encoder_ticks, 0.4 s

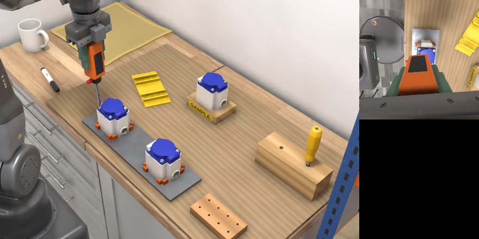R joints -33 8 98 0 74 -65, 387 136 259, 1 0 -100, 99 15 1, 42. Torso joints 486. Base. Camera -133 -793 991, 49 56 -67, 75 -66 1
1669,2144,3158,2044,2887,1303,42,486,0,0,2048

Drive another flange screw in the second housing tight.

1693,2163,3103,2050,2925,1311,32,487,0,0,2048
